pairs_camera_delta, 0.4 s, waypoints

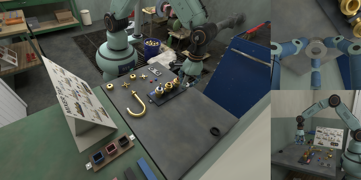R 252 -27 653, 1 70 71, 57 -59 57, 31, tips 0 -23 146, 20 12 146, -21 12 146. Base. Camera 600, 0 -69 -72

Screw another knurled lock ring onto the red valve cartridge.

position x=+6 y=-75 z=+56 rotation rx=+0.2 ry=-33.8 rz=-34.5 grip=-14 thumb thumb_x=+0 thumb_y=+13 thumb_z=-6 index index_x=-17 index_y=-9 index_z=-8 middle middle_x=+17 middle_y=-10 middle_z=-8 | base forward=-1 left=+0 turn_left=+0.0
